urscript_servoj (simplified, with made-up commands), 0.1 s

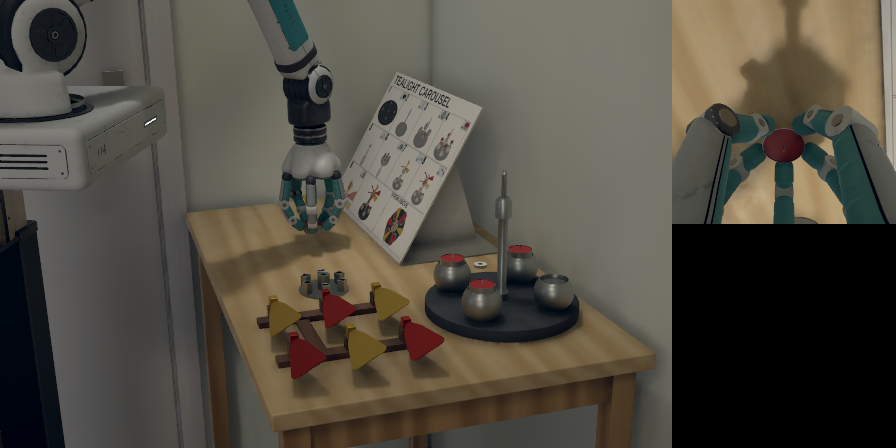R joints -57 51 101 0 28 103, 344 446 828, 0 0 -100, 70 -72 0, 34, tips 0 -26 146, 24 -8 146, 15 19 147, -14 20 146, -23 -8 147. Torso joints 758. Base. Camera 655 -1158 1357, -16 94 -31, 99 16 -3
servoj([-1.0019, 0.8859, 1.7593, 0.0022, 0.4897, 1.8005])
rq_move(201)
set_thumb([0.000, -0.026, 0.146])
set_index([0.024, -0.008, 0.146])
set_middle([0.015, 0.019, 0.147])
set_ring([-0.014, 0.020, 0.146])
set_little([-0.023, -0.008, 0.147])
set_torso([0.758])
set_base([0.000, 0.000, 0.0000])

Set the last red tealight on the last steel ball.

servoj([-0.9133, 0.8264, 1.8511, 0.0003, 0.4606, 1.7146])
rq_move(225)
set_thumb([0.000, -0.023, 0.145])
set_index([0.021, -0.007, 0.145])
set_middle([0.011, 0.015, 0.145])
set_ring([-0.011, 0.016, 0.144])
set_little([-0.018, -0.006, 0.145])
set_base([0.000, 0.000, 0.0001])
